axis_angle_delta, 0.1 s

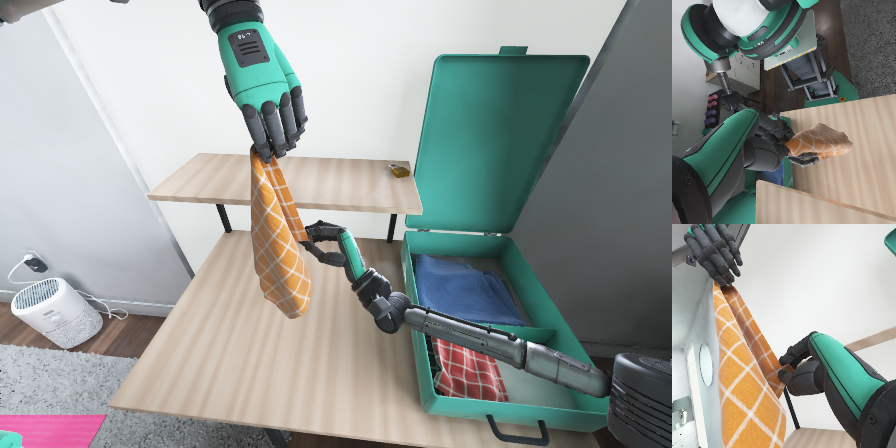R 470 117 325, 14 99 -2, 72 -9 69, 0, tips 13 48 121, 22 54 125, 4 56 125, -12 50 122, -28 53 110. L 434 144 532, 30 2 -96, 81 52 26, 0, tips 14 -51 120, 21 -58 126, 4 -51 123, -12 -51 122, -27 -52 109. Base. Head 6 37. Camera 98 9 675, 77 8 -63, 11 -99 0

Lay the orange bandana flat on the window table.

right position: -0.1 -0.9 -0.1; rotation: -0.85 0.31 0.42 2.4; thumb: 0.5 1.9 -1.0; index: -0.2 -1.5 -0.7; middle: 0.0 -0.7 -0.3; ring: 0.0 0.0 0.0
left position: 0.0 0.4 -0.6; rotation: -0.31 0.03 0.95 7.9; thumb: 0.5 -1.6 -0.9; index: -0.1 1.7 -0.7; middle: 0.1 0.4 -0.2; ring: 0.0 0.0 0.0; little: 0.0 0.0 0.0
base: 0.0 0.0 0.0
head: 0.1 0.1
